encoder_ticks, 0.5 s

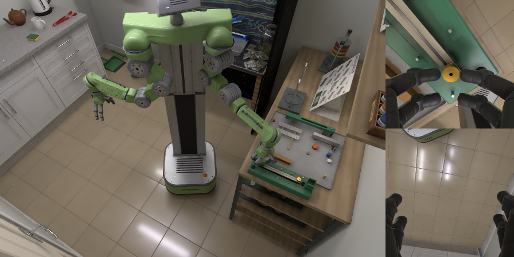R joints 101 -34 69 80 114 155 32, 22 -514 143, 0 0 -100, 95 -31 0, 126, tips 18 -74 147, 18 74 147, -18 74 147, -18 -74 147. L joints 37 -26 96 17 34 -106 105, 402 437 77, 0 0 -100, 32 -95 0, 22, tips 18 19 130, 18 -19 131, -18 -19 130, -18 19 131. Torso joints 787. Base. Camera 1136 77 1341, -62 -2 -79, 2 100 -4
3194,1657,2837,2961,3350,3807,2407,126,18,-74,147,18,74,147,-18,74,147,-18,-74,147,2467,1753,3142,2243,2431,845,3246,22,18,19,130,18,-19,131,-18,-19,130,-18,19,131,787,0,0,2048

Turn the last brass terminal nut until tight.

3193,1657,2837,2961,3349,3807,2407,126,18,-74,147,18,74,147,-18,74,147,-18,-74,147,2467,1758,3135,2248,2432,841,3233,1,18,5,123,18,3,118,-18,1,119,-18,-2,119,787,0,0,2048
